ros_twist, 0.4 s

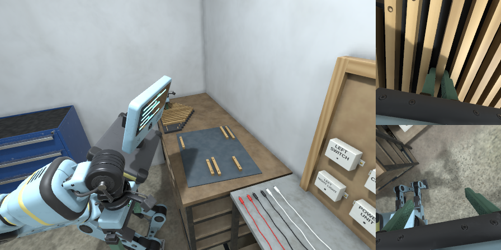R 272 -419 283, 0 0 -100, 0 -100 0, 110. L 117 858 31, 1 0 -100, 33 -94 0, 14. Base. Camera 486 -699 759, -11 86 -50, 99 8 -8

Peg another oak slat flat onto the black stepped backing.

right_twist: {linear: {x: 0.000, y: 0.000, z: 0.000}, angular: {x: 0.00, y: 0.00, z: 0.00}}
right_gripper: {position: 0.110}
left_twist: {linear: {x: 0.000, y: 0.000, z: 0.000}, angular: {x: 0.00, y: 0.00, z: 0.00}}
left_gripper: {position: 0.024}
cmd_vel: {linear: {x: 0.000, y: 0.000}, angular: {z: 0.000}}
